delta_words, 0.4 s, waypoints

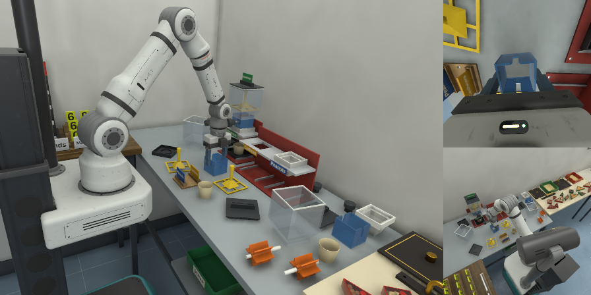R 16 535 1155, 0 100 0, 79 0 62, 72. Base. Camera 585, 3 38 93, 100 -7 0

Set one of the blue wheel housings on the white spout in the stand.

R up 5 tipaway 0 close 10
